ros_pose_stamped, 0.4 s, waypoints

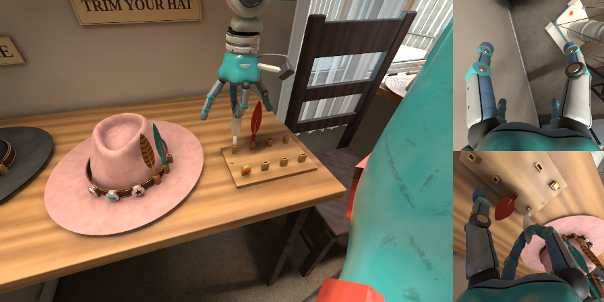R 369 -379 133, 3 2 -100, 55 84 3, 126, tips 0 -80 120, 6 0 122, 0 75 122, -6 0 122. L 362 415 415, 0 0 -100, 0 -100 0, 126, tips 0 73 123, 73 0 123, 0 -73 123, -73 0 123. Base. Head -50 40. Camera 131 -65 351, 49 -58 -65, -76 -65 0
right_pose: {position: {x: 0.3685, y: -0.3792, z: 0.1327}, orientation: {x: 0.285, y: 0.958, z: 0.013, w: 0.014}}
right_gripper: {position: 0.1261}
right_thumb: {thumb_x: 0.0000, thumb_y: -0.0798, thumb_z: 0.1203}
right_index: {index_x: 0.0055, index_y: 0.0000, index_z: 0.1222}
right_middle: {middle_x: 0.0000, middle_y: 0.0752, middle_z: 0.1223}
right_ring: {ring_x: -0.0057, ring_y: 0.0000, ring_z: 0.1221}
left_pose: {position: {x: 0.3621, y: 0.4149, z: 0.4154}, orientation: {x: -1.000, y: 0.000, z: 0.001, w: 0.000}}
left_gripper: {position: 0.1261}
left_thumb: {thumb_x: 0.0000, thumb_y: 0.0727, thumb_z: 0.1231}
left_index: {index_x: 0.0728, index_y: 0.0000, index_z: 0.1231}
left_middle: {middle_x: 0.0000, middle_y: -0.0728, middle_z: 0.1231}
left_ring: {ring_x: -0.0728, ring_y: 0.0000, ring_z: 0.1231}
base: {forward: 0.0000, left: 0.0000, turn_left: 0.000}
head: {pan: -0.864, tilt: 0.703}

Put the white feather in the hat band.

right_pose: {position: {x: 0.3693, y: -0.3788, z: 0.1613}, orientation: {x: 0.285, y: 0.958, z: 0.013, w: 0.014}}
right_thumb: {thumb_x: 0.0000, thumb_y: -0.0792, thumb_z: 0.1206}
right_index: {index_x: -0.0013, index_y: 0.0000, index_z: 0.1183}
right_middle: {middle_x: 0.0000, middle_y: 0.0746, middle_z: 0.1225}
right_ring: {ring_x: 0.0020, ring_y: 0.0000, ring_z: 0.1175}
left_pose: {position: {x: 0.3615, y: 0.4155, z: 0.4159}, orientation: {x: -1.000, y: 0.000, z: 0.000, w: 0.000}}
base: {forward: 0.0000, left: 0.0001, turn_left: -0.001}
head: {pan: -0.863, tilt: 0.703}
